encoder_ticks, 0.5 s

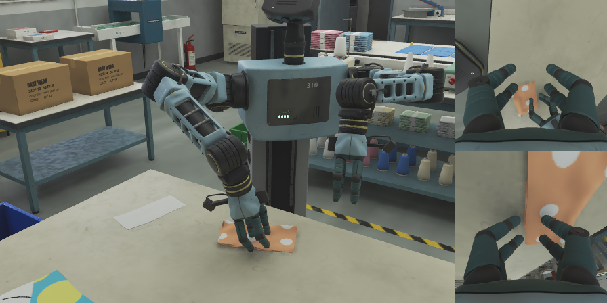R joints -62 139 45 81 -45 63 37, 540 -221 28, -3 32 -95, -95 28 12, 31, tips 18 -24 131, 19 23 131, -19 22 131, -19 -21 131. L joints 102 12 -90 75 88 -79 -144, 567 -32 132, 30 -16 -94, 83 -44 34, 46, tips 18 31 131, 19 -31 131, -19 -31 131, -19 31 131. Torso joints 562. Camera 1412 -423 593, -92 14 -37, 16 99 -2
1338,3630,2563,2974,1534,2767,2473,31,18,-24,131,19,23,131,-19,22,131,-19,-21,131,3205,2179,1028,2899,3052,1146,414,46,18,31,131,19,-31,131,-19,-31,131,-19,31,131,562

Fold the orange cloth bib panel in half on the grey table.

1362,3619,2545,3015,1501,2718,2504,28,18,-23,131,19,23,131,-19,22,131,-19,-22,131,3205,2179,1028,2899,3052,1146,414,45,18,31,131,19,-32,131,-19,-30,131,-19,31,131,562
